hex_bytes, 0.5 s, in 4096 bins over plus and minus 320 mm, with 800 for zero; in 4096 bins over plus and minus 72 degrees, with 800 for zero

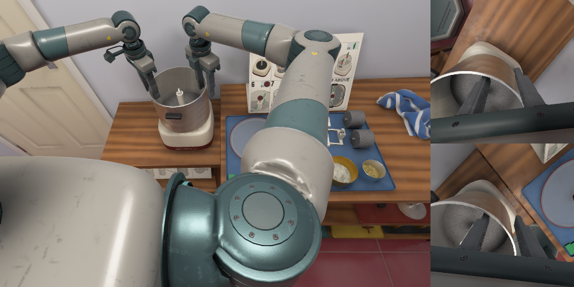R -71 604 646, 0 100 1, 66 0 -76, 51. L -284 606 653, 1 100 1, -66 0 75, 50. Base. Camera 767, -5 83 55, 100 6 0

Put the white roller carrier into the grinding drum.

8348426817FF7FF7E294680B8096987FF80480E9B7800800800
